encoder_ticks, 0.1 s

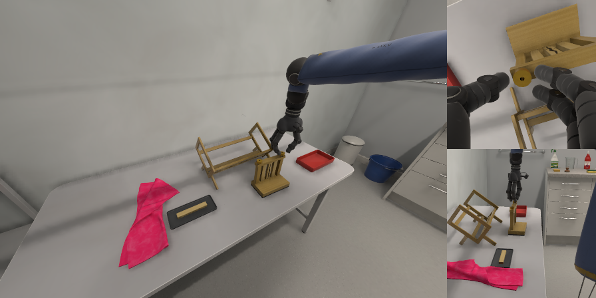R joints 121 22 -116 91 -76 28 45, 826 -93 195, 0 0 -100, -35 94 1, 32, tips 0 -28 177, 15 26 178, -15 27 178. Torso joints 509. Base. Camera 143 21 596, 81 23 -54, 27 -96 0
3420,2302,727,3085,1187,2362,2562,32,0,-28,177,15,26,178,-15,27,178,509,0,0,2048

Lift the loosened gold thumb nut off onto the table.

3401,2308,753,3085,1162,2341,2826,32,0,-28,177,15,27,178,-15,27,178,509,0,0,2048
